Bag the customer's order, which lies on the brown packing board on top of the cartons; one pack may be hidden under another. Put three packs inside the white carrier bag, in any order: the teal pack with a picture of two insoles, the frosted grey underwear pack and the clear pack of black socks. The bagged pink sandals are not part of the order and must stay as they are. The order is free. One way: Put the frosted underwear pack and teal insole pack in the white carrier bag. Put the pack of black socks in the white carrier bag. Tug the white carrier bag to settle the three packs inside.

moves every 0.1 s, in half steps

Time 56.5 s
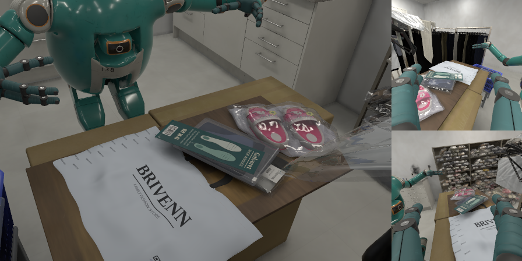C538 R424590408592508538538509408126t500425646i512574647m488574647e339626440 L537583512457508410410498543126t500575645i512426647m488426647e532605626

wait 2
L500498500500500502500
L502496498500498506500
L502496496500498510500
L502494494500498514500e502508496
L504492492501498520500
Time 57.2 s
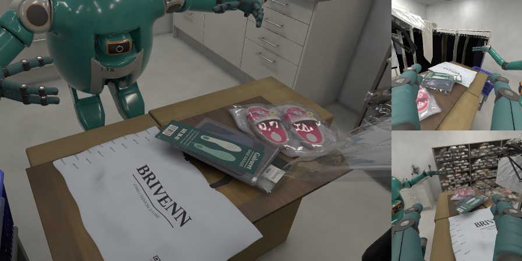C538 R424590408592508538538509408126t500425646i512574647m488574647e339626440 L538581511457505410410491542126t500575645i512426647m488426647e532606625

L506490492501496524500
L506488492501496528500e502512494
L508486490501496532500e504518490
L510484488501496536500e504516490
L512484488501496540500e504514490
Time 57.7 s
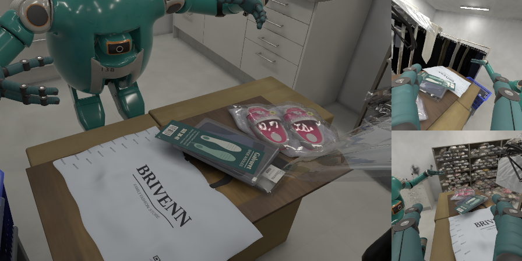C538 R424590408592508538538509408126t500425646i512574647m488574647e339626440 L540578508461494408415466539126t500575645i512426647m488426647e533609623

L512482488501498544500e504516490
L512482486501498548500e504516490
L514480484502498552500e506516486
L518480483502500556500e506520486
L520480485500502560500e506520484
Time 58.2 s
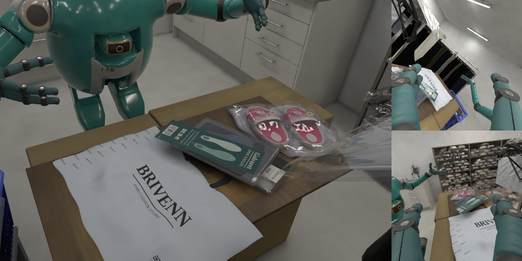C538 R424590408592508538538509408126t500425646i512574647m488574647e339626440 L544572504468479408439430537126t500575645i512426647m488426647e534613620

L520480483500504564500e506520484
L521482481500508566500e507520480
L523482481500510570500e507522478
L525484481500510574500e507522478
L525486481498514576500e507522478
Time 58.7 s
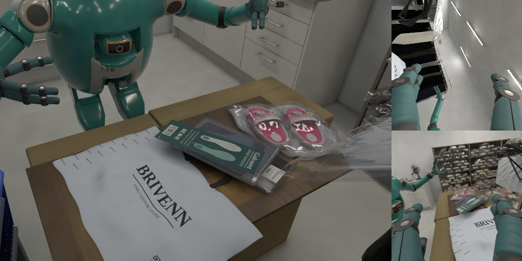C538 R424590408592508538538509408126t500425646i512574647m488574647e339626440 L550567499480463409497408539126t500575645i512426647m488426647e536619615

L525488479498516578500e507522476
L527490477498518580500e507522474
L527494475497522582500e509520472
L529498473497524584500e509520470
L529500471497526586500e509520468
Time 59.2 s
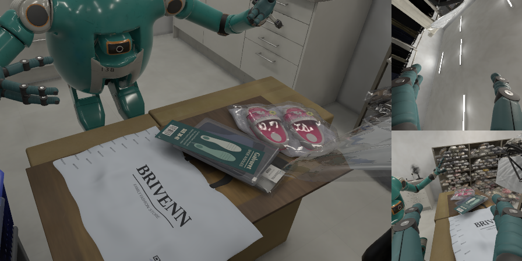C538 R424590408592508538538509408126t500425646i512574647m488574647e339626440 L558565493497452413568435534126t500575645i512426647m488426647e539625607

L525502469495526588500e509520468
L523508467493528590500
L521512463493530590500
L521514461493532590500
L517518459491532590500e509514462
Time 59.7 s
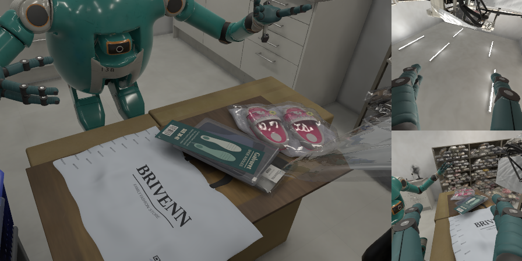C538 R424590408592508538538509408126t500425646i512574647m488574647e339626440 L565567483515451414599512510126t500575645i512426647m488426647e541630597

L511522458491532590500
L507524456491532590500e509510462
L503526452491532590500e511508460
L498528450491530590500e511508458
L492532450493528590500e509508458
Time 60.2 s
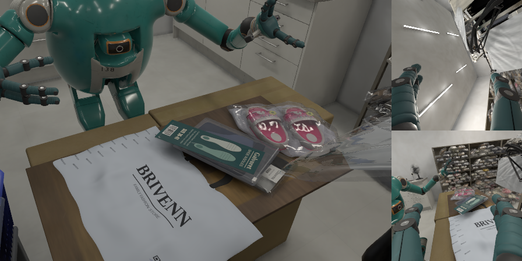C538 R424590408592508538538509408126t500425646i512574647m488574647e339626440 L567574472526460412562577483126t500575645i512426647m488426647e543634586

L486532450493528588500e509506460
L480532451493526586500e509502460
L476534451495524586500e509502460
L473536453495522584500e507500458
L469538453497518582500e507500460
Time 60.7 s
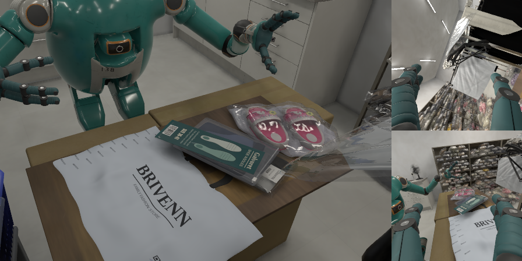C538 R424590408592508538538509408126t500425646i512574647m488574647e339626440 L561584457529480406472592472126t500575645i512426647m488426647e545635574

L467536455500516580500e509496458
L463536457502512578500e509494458
L463538459504508576500e507494458
L461538461504506572500e505494458
L461540465506502568500e505494458
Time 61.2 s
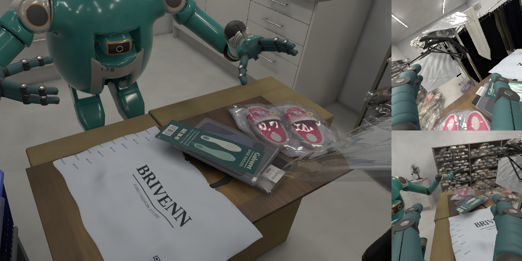C538 R424590408592508538538509408126t500425646i512574647m488574647e339626440 L552594446526501404419555479126t500575645i512426647m488426647e546634562

L463540469510498564500e505492458
L463540471512494560500e505488458
L465540475514492554500e503488458
L467540479514488550500e501488458
L471536483513484546500e501486458
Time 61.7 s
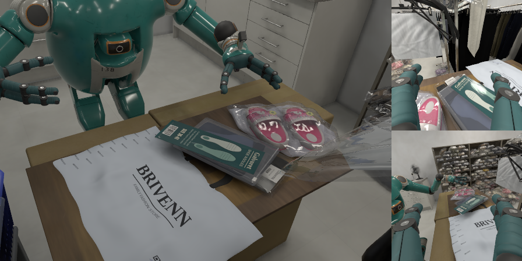C538 R424590408592508538538509408126t500425646i512574647m488574647e339626440 L540607437523528407403502476126t500575645i512426647m488426647e547632550

L476532487513482540500e503484460
L478532491515482536500e501486462
L480530495513480530500e499486462
L482526497513478526500e499484464
L486524498511478524500e499484468
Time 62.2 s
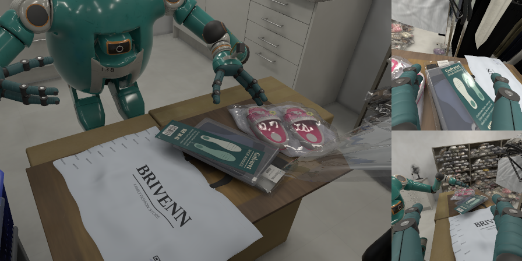C538 R424590408592508538538509408126t500425646i512574647m488574647e339626440 L534616435528547416413477457126t500575645i512426647m488426647e547628540

L490518500509480520500e499484470
L492516502508480516500e499486472
L492512504508482512500e497486474
L494510504506484510500e497488478
L496508504504484508500e497490482
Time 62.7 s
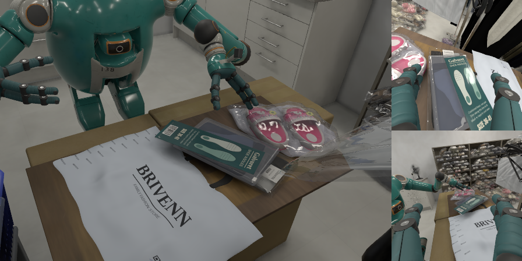C538 R424590408592508538538509408126t500425646i512574647m488574647e339626440 L532621436535558426426469441126t500575645i512426647m488426647e546624533

L496506504504486506500e498490484
L496502502502490506500
L498504502502492504500
L500502502502494502500e502494494
hold
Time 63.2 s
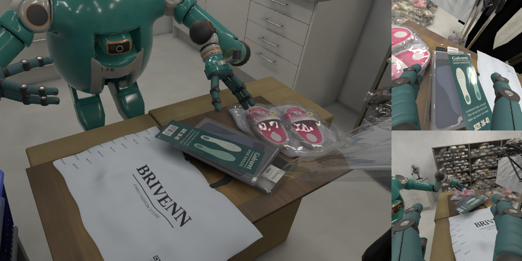C538 R424590408592508538538509408126t500425646i512574647m488574647e339626440 L531622437539561431433468433126t500575645i512426647m488426647e545623530

hold
hold
hold
R514514498502512508500t500507500i500493500m500493500 L500502500e496508500
R530530497506526516500t500512500i500488500m500488500 L500506500e490516498
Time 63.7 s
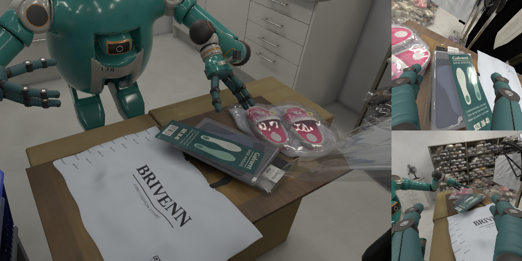C538 R426592407594511533531512406124t500429646i512570647m488570647e338626441 L531622437539562432433468433126t500575645i512426647m488426647e545623530

R536534497507530518500t500511500i500489500m500489500 L500506498e488518496
R536534495507530518500t500509499i500490499m500490499 L500504498e488518496
R536534495507530518500t500507500i500489500m500489500 L500506498e488518496
R534534497507530518500t500506500i500489500m500489500 L500506498e488518498
R536534497507530518500t500506500i500488500m500488500 L502504498e488516498
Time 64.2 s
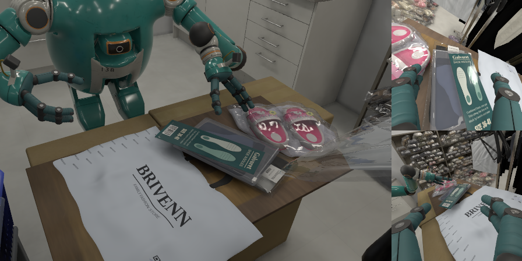C538 R436602406596526507501520402093t500442646i512552647m488552647e331624445 L531623437539561432433468433126t500575645i512426647m488426647e542628529

R536534495507530518500t500506500i500489500m500489500 L500504498e486516498
R536536495507530518500t500507500i500489500m500489500 L500506498e486518496
R536534495507530518500t500508500i500488500m500488500 L500506498e488516496
R538534497506530516500t500509500i500488500m500488500 L500506498e486516496
R538532497506530516500t500509500i500488500m500488500 L502504498e486516496
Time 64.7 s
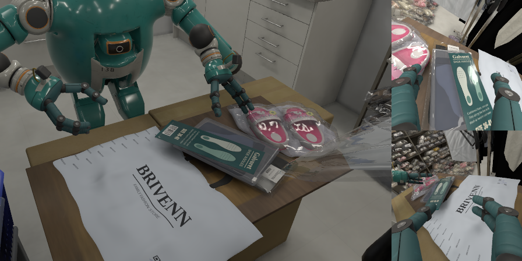C538 R446612404589541483471524407065t500453646i512536647m488536647e327612442 L531625436539561432433468433126t500575645i512426647m488426647e538632528

R536534495507530518500t500509500i500488500m500488500 L500506498e486516498
R536534495507530518500t500509500i500489500m500489500 L500506498e486516498
R536534495507530518500t500511500i500494500m500494500 L500504498e486514498
R538536493509530518500t500512500i500496500m500496500 L500506498e486514498
R540536489506528516500t500512500 L500506498e490510498
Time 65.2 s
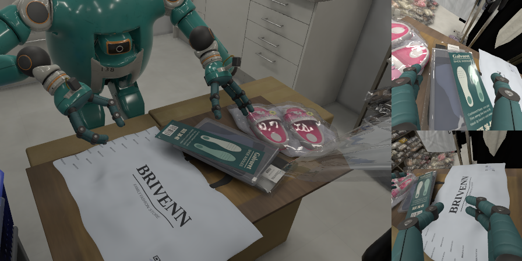C538 R455622402574557464444523421039t500469646i512524647m488524647e340611433 L532626436539561432433468433126t500575645i512426647m488426647e535636528

R546540485504524512500t500503499i500496499m500496499 L500506498
R551550478502516508500t500510496i500490497m500490497 L500504498
R555558472502510506500t500503499i500498499m500498499 L500504498
R559562466t500510498i500495499m500495499 L500506498
R557560466t500500502i500505502m500505502 L500506498
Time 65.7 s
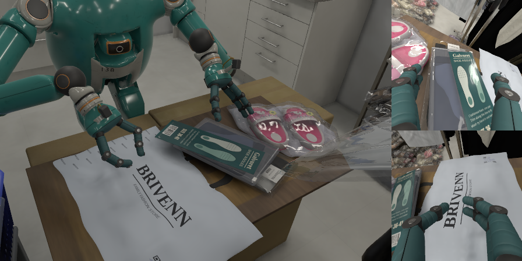C538 R470637395566562457434520428022t500479644i512518645m488518645e359621428 L532628435539561432433468433126t500575645i512426647m488426647e534637528

R535538479 L500504500
R512514494i500505501m500505501
hold
Rt500499500
R500502500 L502504498
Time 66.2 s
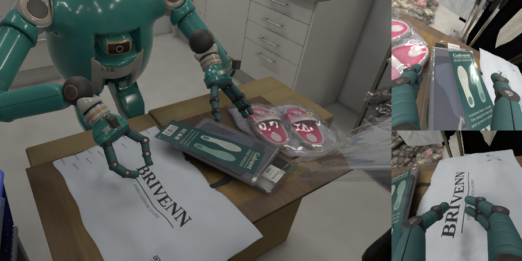C538 R473640393566561457434520428030t500476646i512523647m488523647e363624429 L532628435539561431433468433126t500575645i512426647m488426647e534638528

R504518494 L500524494e478524505
R506536490 L500546490e466538511
R506540490 L500552490e472534515
R504534494 L502546492e474530513
R502528496 L502540494e470530511
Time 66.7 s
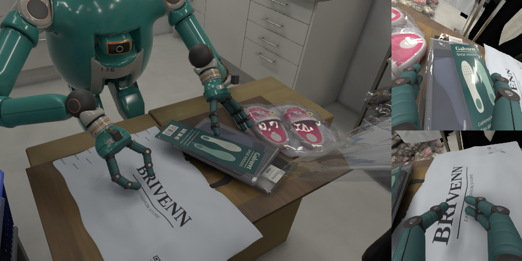C538 R474648391566561457434520428030t500476645i512523647m488523647e364627430 L532640433539562432433468433126t500575645i512426647m488426647e527645531

R500522498 L502534496500502500500e476524511
R500512500 L502520498
hold
hold
Rm500502501
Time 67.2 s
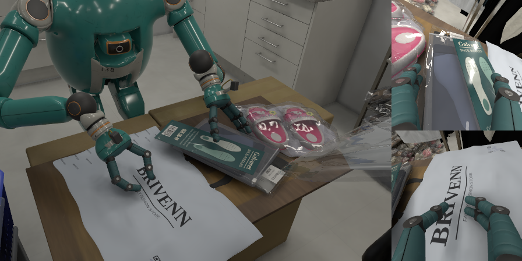C538 R474649390566561456434520427029t500476645i512523647m488522646e364628431 L532643433539562431433468433126t500575645i512426647m488426647e524648532

R500510502 L496500494
R496508498m500503502 L483500482
R490508494 L469500473
R482506487 L463500471
R473504481 L461502471m500503501e481494471
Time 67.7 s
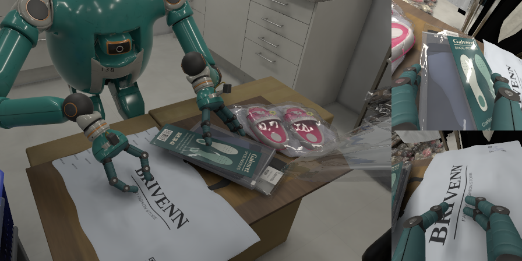C538 R472649389566561457434520427028t500476645i512523647m488519646e362627431 L527643428539562432433468433126t500575645i512426646m488423645e521648527

R465504473m500507502 L463500469m500504502e477494471
R461506469m500507502 L465500469e463502469
R459506467 L463500469m500505502e453508469
R459506469m500508502 L463502471m500505502e461504471
R457506467 L463502471m500505502e473496473
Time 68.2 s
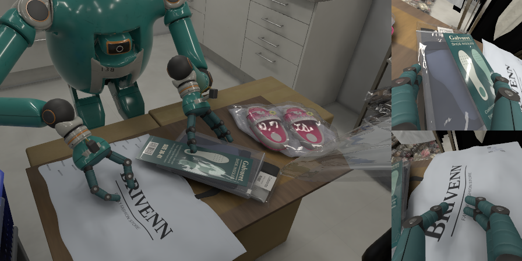C538 R462649381567561457434520427029t500476645i512523647m488520646e354623431 L516643420539562432433468433126t500575645i512426646m488425646e512648519

R457506467m500509502 L463500469e477492475
R457506467 L463500469e473492475
R457506467m500510501 L465500471m500504501e461498475
R457506467 L463502471e453500475
R461506469 L467500473e463498479
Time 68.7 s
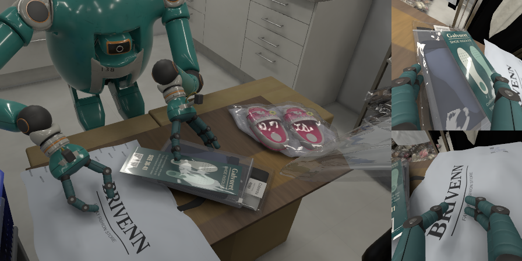C538 R452649373567561457434520427030t500476645i512523647m488522646e347618432 L506643412539562432433468433126t500575645i512426646m488427647e503647512

R475506483m500509502 L482500485m500502501
Rm500509502
hold
Lm500501500
L500500498
hold
hold
Rm500508502
Lm500501501
Lm500500501
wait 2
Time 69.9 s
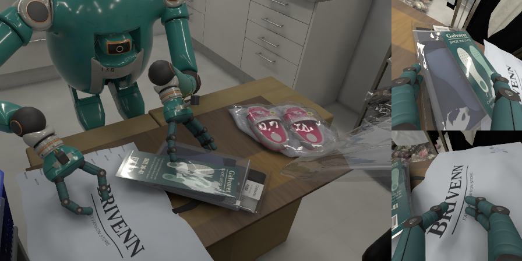C538 R450649372567561457434520427030t500476645i512523647m488523647e345617432 L504643411539562432433468433126t500575645i512426646m488426647e500646511

hold
hold
Lm500502500
Rm500507502
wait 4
Lm500501500
Lm500501500
Lm500500499
R498506498 Lm500499500
Lm500500501
hold
Rm500507502
hold
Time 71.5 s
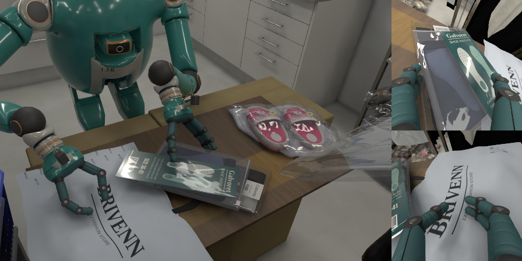C538 R450649372566561457434520427030t500476645i512523647m488523647e345617432 L504643411539562432433468433126t500575645i512426646m488425647e500646511

hold
hold
hold
hold
Lm500502500
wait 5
Rm500507501
Lm500501500
Lm500501500
Lm500500501
hold
Lm500500501
hold
Lm500501500
hold
hold
Lm500501500
hold
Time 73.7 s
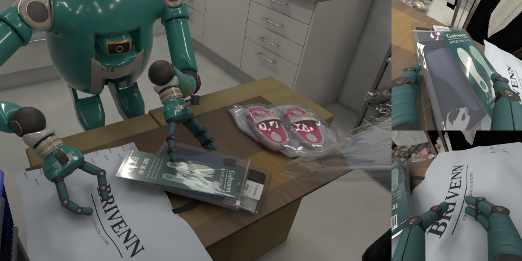C538 R450649372566561457434520427030t500476645i512523647m488523647e345617432 L504643411539562432433468433126t500575645i512426646m488426647e500646511

Rm500506502 L502490500
L506454502500500498500
L508430500504502494500
L500442488510504488500e511456462
L489468476515508480500
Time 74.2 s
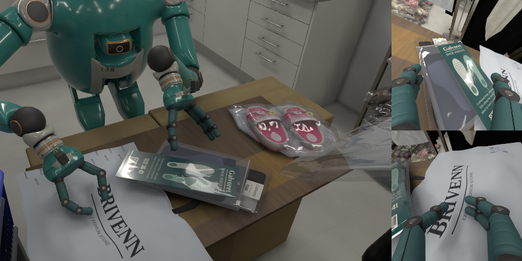C538 R450649372566561457434520428030t500476645i512523647m488523647e345617432 L505631409541562433429476434126t500575645i512426646m488426647e502640505

L483486467519510475500m500499500
L477496463519512473500
L477496461519514471500
L477496461521514471500
Rm500507501 L477498461521512471500m500501500
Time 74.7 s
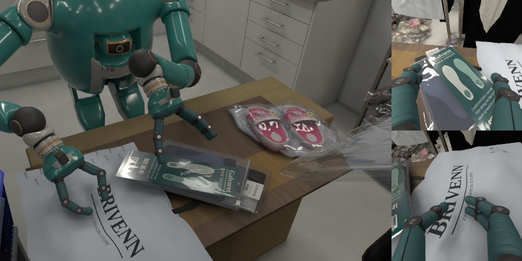C538 R450649372566561457434520428030t500476645i512523647m488523647e345617432 L499630400550562439419508442126t500575645i512426646m488425647e499629495

L477498463521512471500
L477498463521514473500
L477498461519514473500e477452471
L477498461519512473500
L481502465517512475500
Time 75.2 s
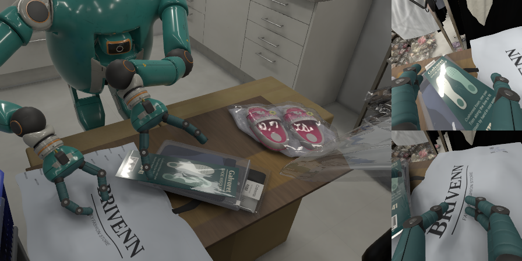C538 R450649372566561457434520428030t500476645i512523647m488523647e345617432 L492629389559559444419539456126t500575645i512426646m488426647e492616487

L487516472513510482500
L495532480508506490500
L502542486504502496500
Rm500506501 L506546492
L510540502500502500500
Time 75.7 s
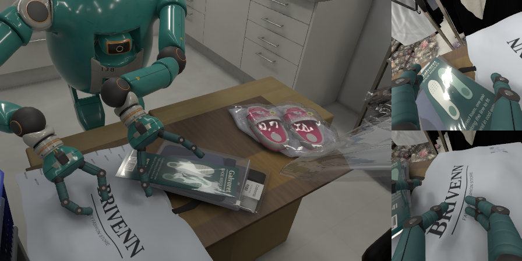C538 R450649372566561457434520427030t500476645i512523647m488523646e345617432 L492639386561558445421547462126t500575645i512426646m488426647e486613485

L516528514500506500500
L523516527500508502500
L527506537502508502500
L531504541502508502500e559534530
L531504541502508500500
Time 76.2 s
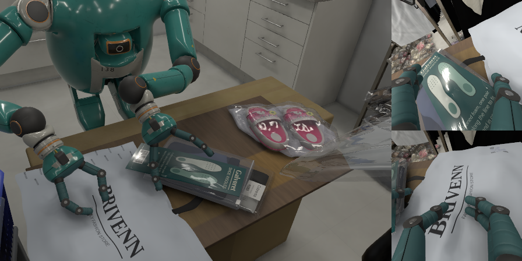C538 R450649372566561457434520427030t500476645i512523647m488523646e345617432 L498642393556558441418546467126t500576645i512426646m488426647e498624492

L531504541502508500500
Rm500506502 L529502541502508500500
L529502541502508500500t500499501
L529504539504508502500t500498501
L531504539504508502500
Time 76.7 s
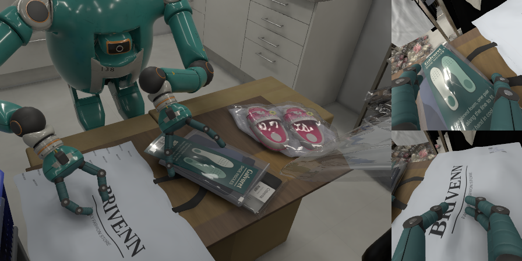C538 R450649372566561457434520427030t500476645i512523647m488523647e345617432 L507642405550560438415546475126t500576645i512426646m488426647e510631502

L531502539502508500500e545516539
L531502539502508500500e545514539
L531502539502510500500e541514541
L529502539502510500500e539512543
L529502539502508500500
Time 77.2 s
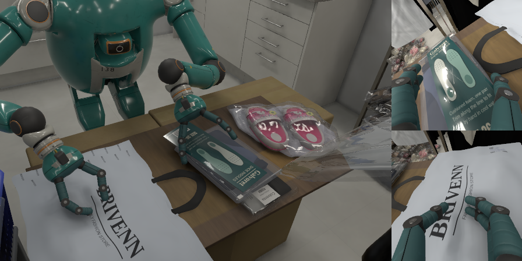C538 R450649372566561457434520427030t500476645i512523647m488523647e345617432 L515642416544561434413546483126t500575646i512426646m488426647e522636512

L531502541502508502500
L527502535502508500500t500499500
L515502520
hold
hold
hold
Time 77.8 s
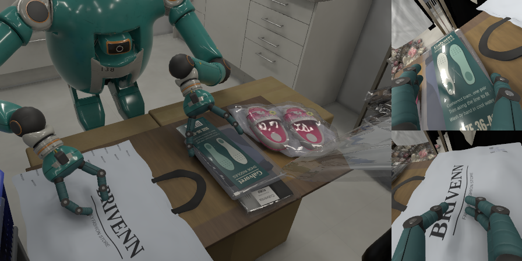C538 R450649372566561457434520428030t500476645i512523647m488523647e345617432 L519642422542561433412545487126t500575645i512426646m488426647e528637520

hold
Rm500505501
L502502498
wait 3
Lt500500501
hold
L500498498t500495500i500505500m500505500
L498490496
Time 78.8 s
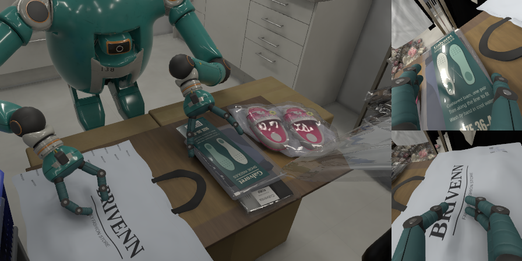C538 R450649372566561457434520428030t500476645i512523647m488523647e345617432 L519642422542561433412545487126t500576646i512426647m488427647e527637520

L494482496i500505500m500505500
L492478496t500496500i500504500m500504500
L494476494t500496500i500505500m500505500
Rm500505500 L494478494t500496500
L494480494500500502500t500497500i500504500m500504500e502486486
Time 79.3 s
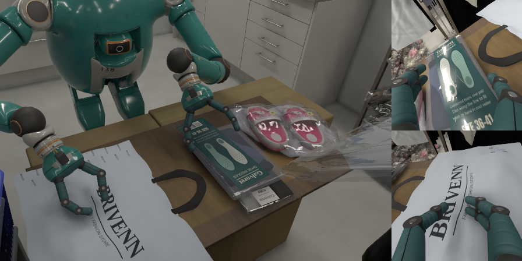C538 R450649372566561457434520428030t500476645i512523647m488523647e345617432 L518637421542561433412546487116t500568646i512435647m488435647e527635516

L492480494t500497500i500504500m500504500
Rm500505501 L492484492t500497500i500504500m500504500
L492488490500498502500t500497500i500504500m500504500
L492490488498498506500t500496500i500504500m500504500
Rm500504502 L492496484496498508500i500504500m500504500
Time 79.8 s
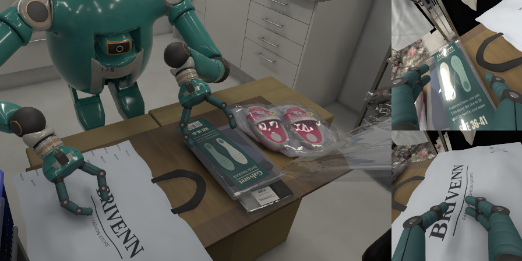C538 R450649372566561457434520428030t500476645i512523647m488524646e345617432 L515632419541562433411543486104t500562646i512441647m488441647e525633513

L491500482496496508500t500497500i500504500m500504500
L489500482498496508500t500497500i500504500m500504500
L490498484498496508500t500496500i500505500m500504500
L492498484498496508500t500496500i500505500m500504500
L491500482496498508500t500496500i500505500m500505500
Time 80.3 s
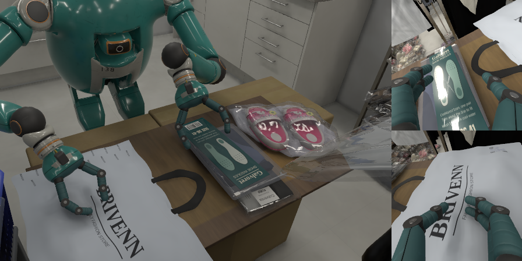C538 R450649372566561457434520428030t500476645i512523647m488523647e345617432 L513632414538564433408536482093t500557646i512447647m488447647e522632509

L491500482496498508500t500496500i500505500m500505500
L492500484498496508500i500505500m500505500
Rm500504502 L491498482498496508500t500496500i500505500m500505500
L491498482496496508500t500496500i500505500m500505500
L489500482496498508500t500496500i500505500m500505500
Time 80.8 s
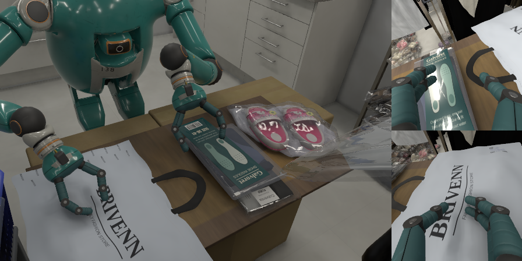C538 R450649372566561457434520428030t500476645i512523647m488523647e345617432 L510632410535565433406528478081t500552646i512454647m488454647e518632506

Rm500504501 L492500484498498508500t500496500i500505500m500505500
L492500484498496508500t500496500i500505500m500505500
L489500482496496508500t500496500i500505500m500505500
L491500482496496508500t500496500i500505500m500505500e494492490
L491498482498496508500t500496500i500505500m500505500
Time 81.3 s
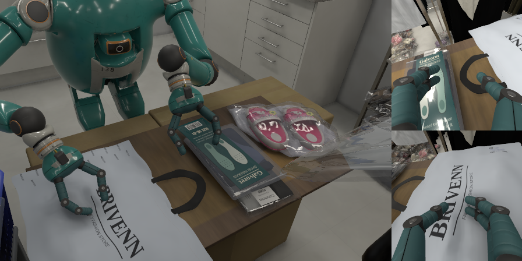C538 R450649372566561457434520428030t500476645i512523647m488523647e345617432 L507631405532566432405520474068t500546646i512461647m488461647e515630503

Rm500504501 L492500484498498508500t500496500i500505500m500505500
L490500484496498508500t500495500i500505500m500505500
L492500484496496508500t500495500i500505500m500505500
L494498486498496508500t500495500i500505500m500505500
L496500492t500495500i500505500m500505500
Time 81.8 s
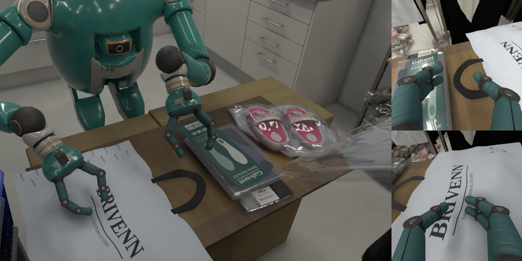C538 R450649372566561457434520428030t500476645i512523647m488523647e345617432 L505631401529567432405512471055t500540646i512468647m488468647e512629500

Lt500495500i500505500m500505500
Lt500495500i500505500m500505500
Lt500495500i500505500m500505500
Lt500495500i500505500m500505500
Lt500495500i500505500m500505500
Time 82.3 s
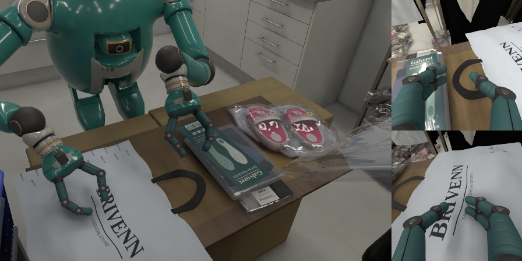C538 R450649372566561457434520428030t500476645i512523647m488523647e345617432 L505631401529567432405511471041t500533646i512475647m488475647e511629500

Rm500504500 Lt500494500i500505500m500505500
Lt500494500i500505500m500505500
Lt500494500i500505500m500505500
Lt500494500i500505500m500505500
Lt500494500i500505500m500505500
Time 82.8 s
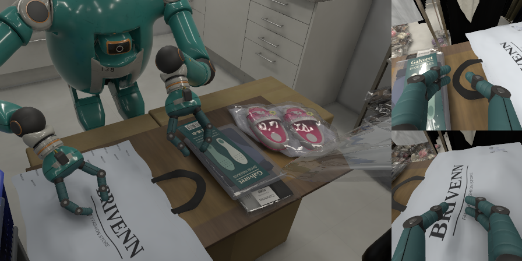C538 R450649372566561457434520428030t500476645i512523647m488523646e345617432 L505631401529567432405512471025t500524646i512482647m488482647e511629500

Rm500503501 Lt500494500i500505500m500505500
L500504500t500494500i500505500m500505500
Rm500503502 L500520500t500494500i500505500m500506500
L500536498t500494500i500506500m500506500
L500546498t500494500i500506500m500506500
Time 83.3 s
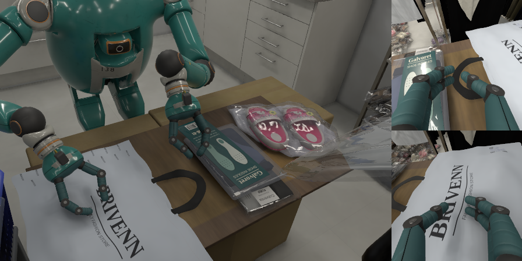C538 R450649372566561457434520428030t500476645i512523647m488523646e345617432 L505634401529567432405512471011t500516646i512488647m488488647e511631501

L502548498t500494500i500506500m500506500
L502544498t500494500i500505500m500505500
L500542500500502500500t500494500
L498536500t500497499i500503499m500503499e502514512
L500530500t500489495i500509496m500509496e504510510
